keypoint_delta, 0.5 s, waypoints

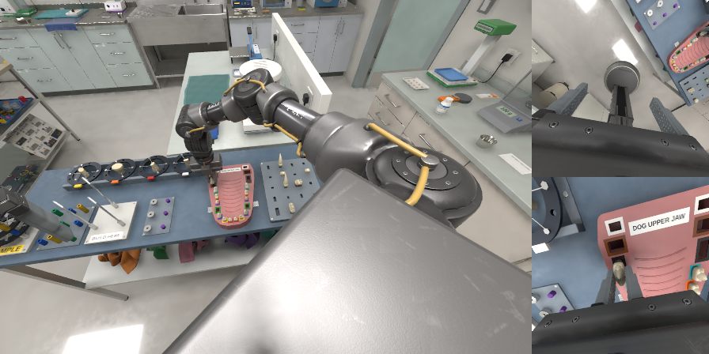R -221 653 506, 0 100 0, 99 0 15, 18. L -310 252 63, 0 100 0, 69 0 73, 110. Base. Head -47 52. Camera 714, 0 78 62, 100 0 0

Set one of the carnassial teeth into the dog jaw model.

R500516500517500503482500498 L500500500 B500500500
